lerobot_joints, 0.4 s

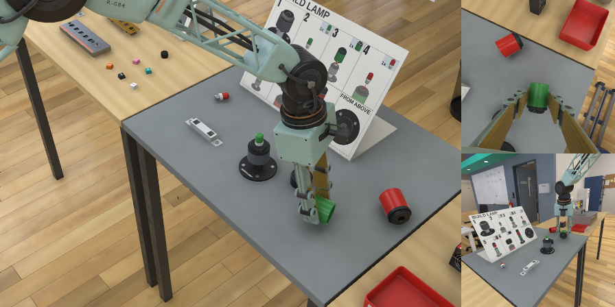R joints 40 49 79 -12 43 -127, 744 -668 57, 4 -22 -98, -100 -8 -2, 52. Torso joints 78. Base. Camera -48 -996 1009, 59 42 -69, 58 -81 0
{"j1.pos": 40.3, "j2.pos": 49.0, "j3.pos": 78.7, "j4.pos": -11.9, "j5.pos": 43.3, "j6.pos": -127.0, "grip.pos": 30, "t1.pos": 77.7, "forward.pos": 0.0, "left.pos": 0.0, "turn_left.pos": 0.0}

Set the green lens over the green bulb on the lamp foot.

{"j1.pos": 45.2, "j2.pos": 49.4, "j3.pos": 70.2, "j4.pos": 12.2, "j5.pos": 59.4, "j6.pos": -136.2, "grip.pos": 25, "t1.pos": 77.8, "forward.pos": 0.0, "left.pos": -0.1, "turn_left.pos": 0.0}
